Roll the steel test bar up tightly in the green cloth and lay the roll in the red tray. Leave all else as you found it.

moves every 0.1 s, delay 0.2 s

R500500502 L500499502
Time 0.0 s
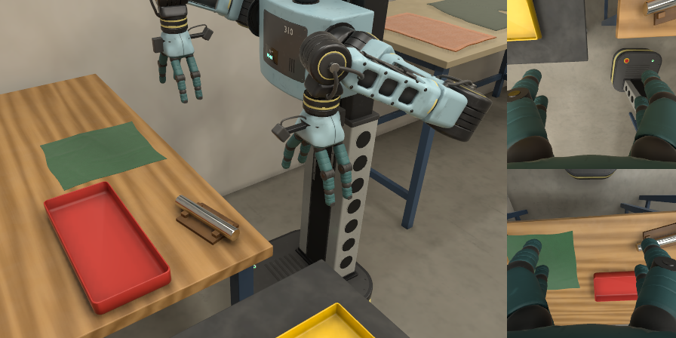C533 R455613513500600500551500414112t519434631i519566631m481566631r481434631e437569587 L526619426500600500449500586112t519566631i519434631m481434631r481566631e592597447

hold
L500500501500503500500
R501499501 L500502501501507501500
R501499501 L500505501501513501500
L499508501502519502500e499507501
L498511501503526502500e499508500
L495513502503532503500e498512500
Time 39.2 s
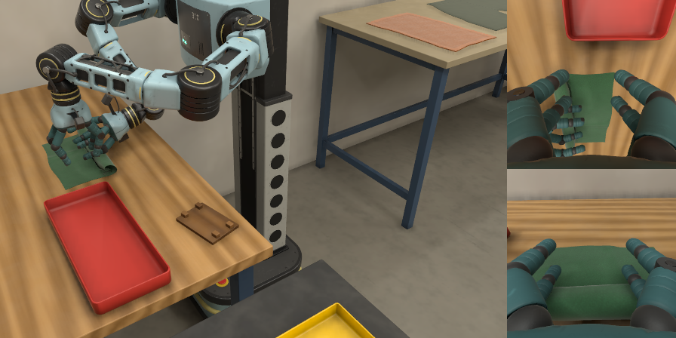C533 R381659524418523448447500585080t519452631i519548631m481548631r481451631e386594591 L396645491500600500416500446051t519534631i519467631m481467631r481534631e470602479

R455507474
R457506475m500500501r500501500
R465504480
R475501486e500510501
R485494492e496508506
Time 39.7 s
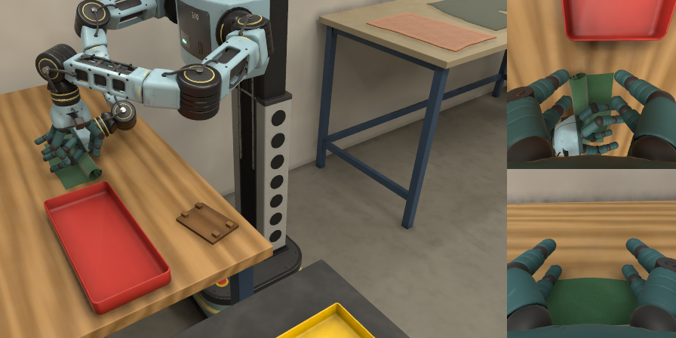C533 R363661512418524448447500585080t519452631i519548631m481548631r481452631e384597594 L395645490500600500416500446051t519534631i519467631m481467631r481534631e470601479

R494487497e494502508
R509482507
R526481517m500500499
R539483526499500502500
R544485528
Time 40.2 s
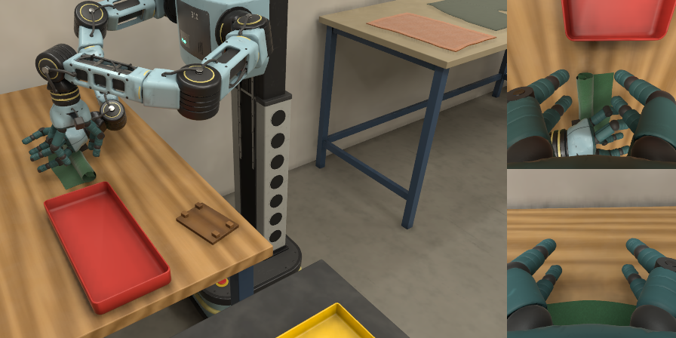C533 R360657510418523448446500584080t519452631i519548631m481549632r481452631e382599596 L395645490500600500416500446051t519534631i519467631m481467631r481534631e471601479

R538489525
R527493518499500501500
R515497511
hold
R503499503
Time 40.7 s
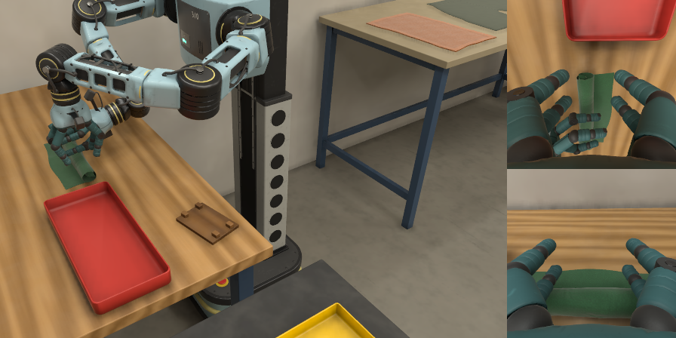C533 R374652520418521447446500584080t519452631i519548631m481548631r481452631e381595597 L396645490500600500416500446051t519534631i519467631m481467631r481534631e471601479

hold
hold
hold
R501505502
R503510503
R504514503
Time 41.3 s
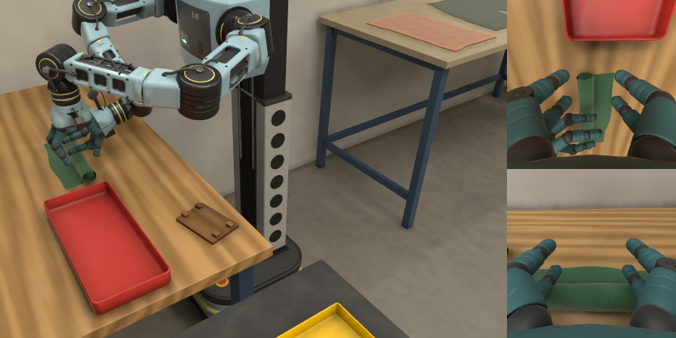C533 R376652520418521447446500584080t519452631i519548631m481548631r481452631e381595597 L396645490500600500416500446051t519534631i519467631m481467631r481534631e471601479

R503514503
R497511499
R489507494
R478505487r500499500
R468506481
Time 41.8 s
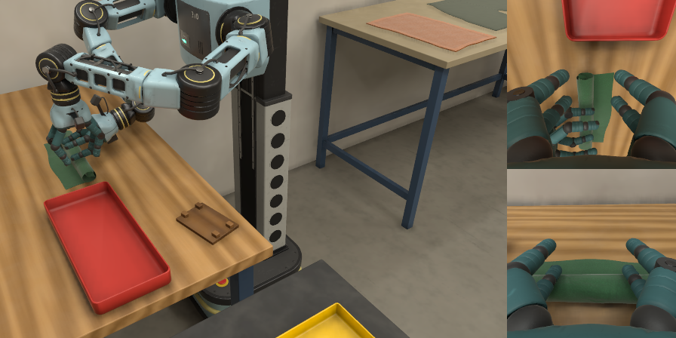C533 R376657521418521447446500584080t519452631i519548631m481549631r481452631e382598596 L396645490500600500416500446051t519534631i519467631m481467631r481534631e471601479

R461507477m500499501
R458508475
R457508475
R458507475
R459506476
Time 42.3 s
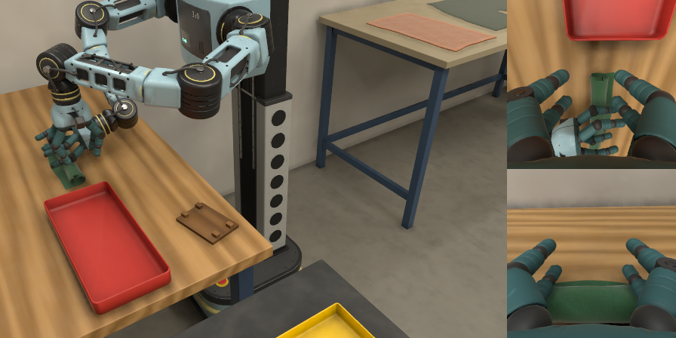C533 R364658513418521447446500584080t519452631i519548631m481549631r481452631e382599596 L396645491500600500416500446051t519534631i519467631m481467631r481534631e470601479

R461505476m500499500
R467504480
R474502485
R484496491e503511499
R490488498500500502500 L499500502
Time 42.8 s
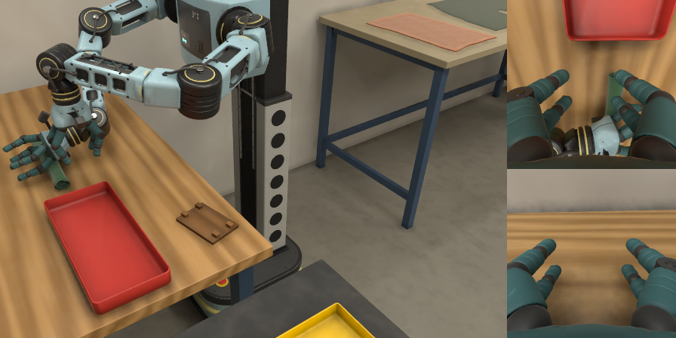C533 R347660502418522447446500584080t519452631i519548631m481548631r481452631e385603593 L396645491500600500416500446051t519534631i519467631m481467631r481534631e471601479

R494478511502501502500 L495500504
R495471525506501502500 L489500508
R496473543511501502500m500501500 L479502513
R496478556515501502500 L468504517
R497483564517502501500e477460536 L457506522
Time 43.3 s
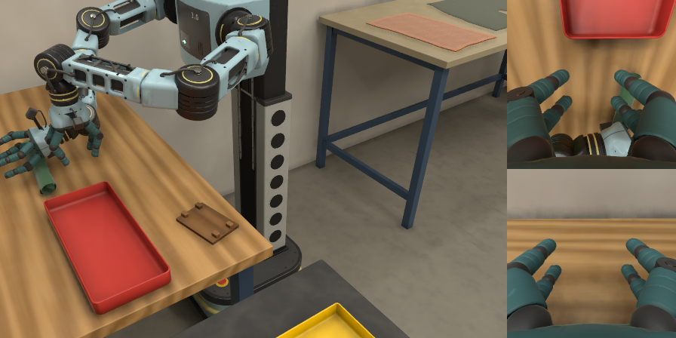C533 R342655502417522448447497584080t519452631i519548631m481548631r481452631e382601596 L394645491500600500416500446051t519534631i519467631m481467631r481534631e469601479

R497485567518502501500e482459537 L450507526499500501500
R498485568518503501500 L448510529
R498485567518503501500 L450512531498500503500
R498486564517503501500 L456515533498500504500
R499487558516503501500 L464517532497500504500
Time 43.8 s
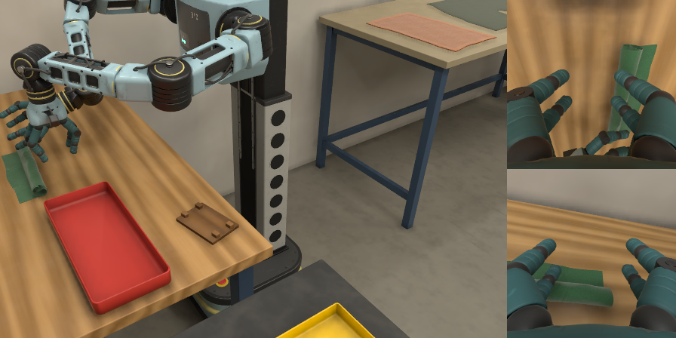C533 R341648527416531456448477582080t519452631i519548631m481548631r481452631e373585611 L377648499500600500416500446051t519534631i519467631m481467631r481534631e453601490

R500490546513502501500 L475515526498500504500
R500493532509502501500 L484511518
R500496518 L492506510
R501498508503501500500
hold
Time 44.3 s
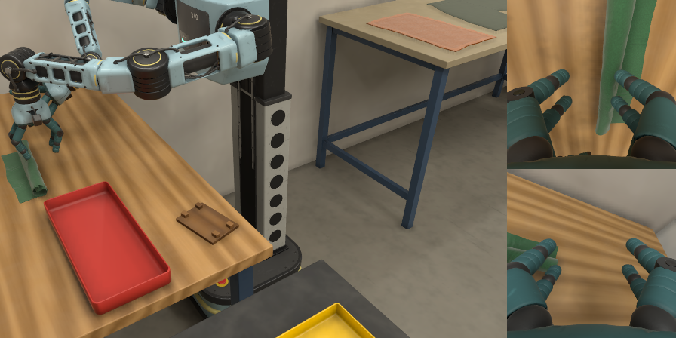C533 R340643549414538465451460577080t519452631i519548631m481548631r481452631e370574626 L362654511497600498416496447051t519534631i519467631m481467631r481534631e441602505

hold
hold
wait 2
L502500499
hold
hold
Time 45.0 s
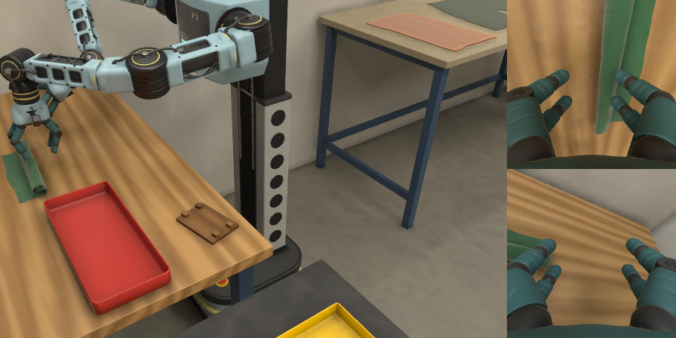C533 R340643551414539466451458576080t519452631i519548631m481548631r481452631e370573627 L361655512496600498416495447051t519534631i519467631m481467631r481534631e440602506

hold
R501499500
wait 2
L496501496498500502500t500497500i500504500m500504500r500496500
L490505493497500504500t500492498i500512498m500511498r500488498
L485514490496500506500t500496499i500505499m500505499r500495499
L484522489496500506500t500501500i500498500m500498500r500502500
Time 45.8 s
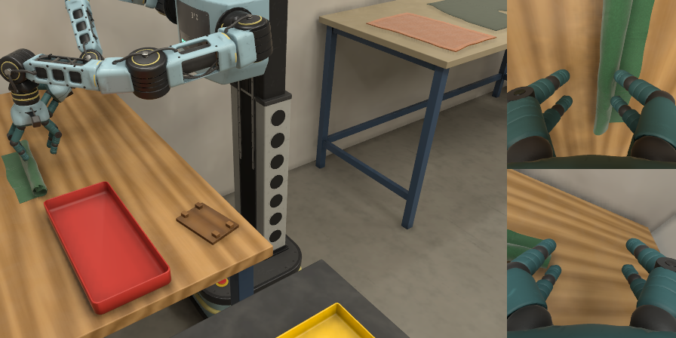C533 R340642551414539466451458576080t519452631i519548631m481548631r481452631e370573627 L359656510494600496416493447044t519531631i519470631m481470631r481530631e439602507

L488526492497500505500t500503501m500495501r500505501
L494524495i500496501
L499516498
hold
hold
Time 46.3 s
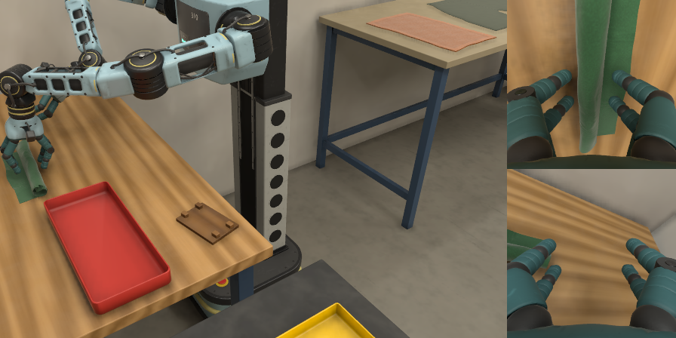C533 R339643551414539466451458576080t519452631i519548631m481548631r481452631e370573627 L354665507489599493416487447047t519531631i519469631m481469631r481531631e438605512

hold
hold
Lt500488500i500512500m500512500r500488500
hold
Lt500488500i500512500m500512500r500488500
Lt500497499i500505499m500505499r500495499
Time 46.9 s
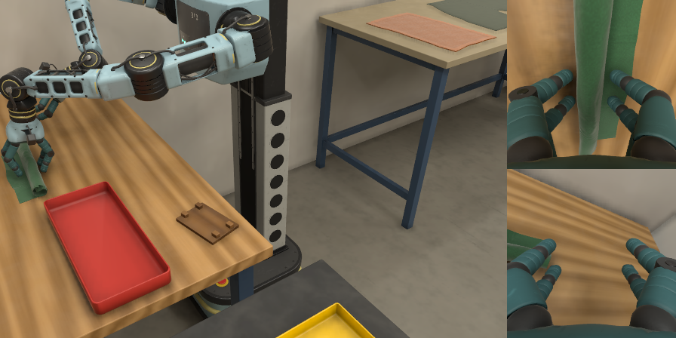C533 R340643551414539466451458576080t519452631i519548631m481548631r481452631e370573627 L354665507488599493416486447035t519525631i519474631m481474631r481526631e438605512

Lt500489496i500516495m500517495r500485495
Lt500481492i500527488m500528488r500474488
Lt500478491i500531485m500531485r500471486
Lt500479492i500531486m500531486
hold
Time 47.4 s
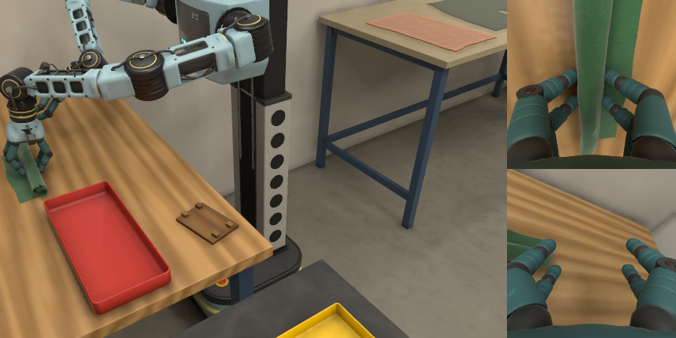C533 R340642551414539466451458576080t519452631i519548631m481548631r481452631e370573627 L354665507488599493416486447027t519521631i519478631m481478631r481520631e438605512

hold
hold
L505496503
L510492506
L520492512501499498500e511499479
R502499500 L530492517502499497500
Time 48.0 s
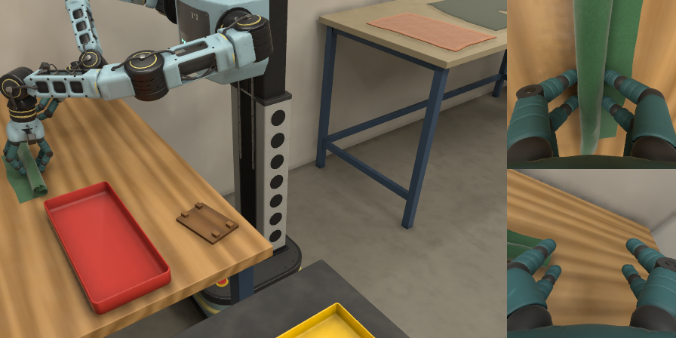C533 R339643551414539466451458576080t519452631i519548631m481548631r481452631e370573627 L355665507488599493416486447027t519521631i519478631m481478631r481520631e438605511

L537493522503499496500
L540492524504500495500
L540493524504500495500
L539494524504500494500
L537497523504499494500
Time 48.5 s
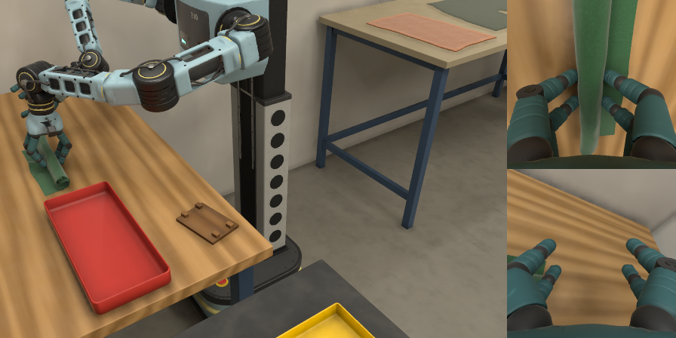C533 R340643551414539466451458576080t519452631i519548631m481548631r481452631e370573627 L367663515493600495416491446027t519521631i519478632m481478631r481520631e445607500

L534498522503499495500
L526502516
L517504511502500498500
L508504505
hold
